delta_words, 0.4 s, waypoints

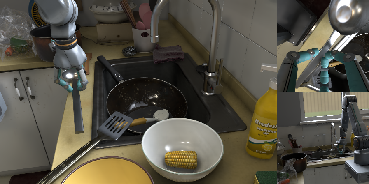R -216 387 685, -2 99 12, 96 -2 29, 14, tips 0 -20 146, 8 10 142, -7 10 142. Camera 612, -2 52 85, 100 5 0

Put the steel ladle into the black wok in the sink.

R right 18 up 36 away 2 ccw 3 tipright 4 close 13t500514494i494491495m506491495
